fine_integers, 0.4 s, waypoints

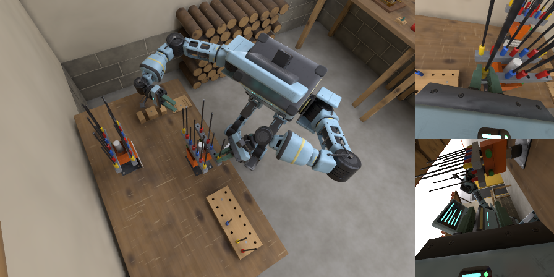R 492 -322 938, -7 100 0, 0 0 -100, 44. L 584 27 984, 68 -46 -57, -56 -83 0, 14. Base. Camera 948 181 1876, -40 -25 -88, -63 78 7
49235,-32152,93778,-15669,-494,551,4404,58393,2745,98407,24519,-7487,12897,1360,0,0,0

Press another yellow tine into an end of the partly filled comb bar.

49243,-32146,93767,-15668,-493,554,4404,58515,2868,96006,24434,-7332,12802,0,2,1,-1
